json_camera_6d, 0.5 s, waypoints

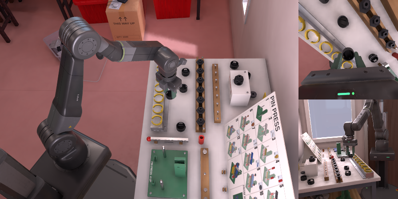R 94 -30 1299, 11 56 82, 71 53 -46, 38. Base. Camera 1155, -11 -56 -82
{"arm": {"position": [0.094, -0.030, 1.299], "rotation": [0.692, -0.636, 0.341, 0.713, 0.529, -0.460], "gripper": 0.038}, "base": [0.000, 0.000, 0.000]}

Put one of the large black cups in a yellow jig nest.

{"arm": {"position": [0.051, -0.040, 1.299], "rotation": [0.994, -0.048, -0.094, -0.013, 0.829, -0.560], "gripper": 0.000}, "base": [0.000, 0.000, 0.000]}
